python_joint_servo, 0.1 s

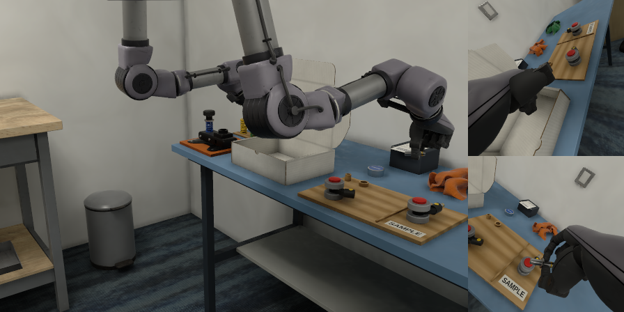R joints 1 12 101 30 -61 -15, 503 -275 1002, 7 15 -99, 95 29 11, 0, tips 16 35 108, 22 54 109, 5 45 63, -12 43 55, -28 40 51. L joints -8 5 103 28 -64 -38, 416 229 938, 2 -2 -100, -82 58 -3, 0, tips 55 -91 68, 30 -143 97, 5 -40 64, -20 -145 97, -44 -122 85. Torso joints 677. Base. Camera -408 -967 1342, 49 82 -30, 86 -51 -1
right.servo_j([0.026, 0.208, 1.761, 0.519, -1.072, -0.267])
right.gripper.move(0.000)
right.move_thumb(0.016, 0.035, 0.108)
right.move_index(0.022, 0.054, 0.109)
right.move_middle(0.005, 0.045, 0.063)
right.move_ring(-0.012, 0.043, 0.055)
right.move_little(-0.028, 0.040, 0.051)
left.servo_j([-0.138, 0.083, 1.805, 0.488, -1.120, -0.671])
left.gripper.move(0.000)
left.move_thumb(0.055, -0.091, 0.068)
left.move_index(0.030, -0.143, 0.097)
left.move_middle(0.005, -0.040, 0.064)
left.move_ring(-0.020, -0.145, 0.097)
left.move_little(-0.044, -0.122, 0.085)
torso.move(0.677)
base.move(0.000, 0.000, 0.000)

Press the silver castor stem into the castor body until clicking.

right.servo_j([0.050, 0.122, 1.629, 0.551, -0.956, -0.369])
right.move_thumb(0.019, 0.044, 0.104)
right.move_index(0.021, 0.044, 0.103)
right.move_middle(0.005, 0.044, 0.064)
right.move_little(-0.027, 0.039, 0.052)
left.servo_j([-0.101, -0.006, 1.670, 0.498, -1.085, -0.867])
left.move_index(0.030, -0.143, 0.096)
left.move_middle(0.005, -0.041, 0.064)
